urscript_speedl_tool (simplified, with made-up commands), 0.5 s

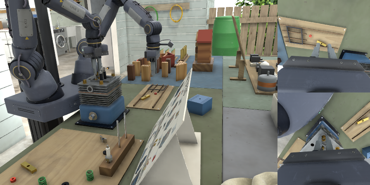R -208 258 1037, 0 100 0, 88 0 48, 13. L 65 308 1151, 0 100 0, -26 0 -96, 26. Base. Camera 462, -2 34 94, 100 5 0

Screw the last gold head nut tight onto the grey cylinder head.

right: speedl(in_tool([-0.001, 0.000, 0.000, 0.00, 0.00, 1.92]), a=5)
right: rq_move(203)
left: speedl(in_tool([0.000, 0.000, 0.000, 0.00, 0.00, 0.00]), a=5)
left: rq_move(195)
set_base([0.000, 0.000, 0.000])
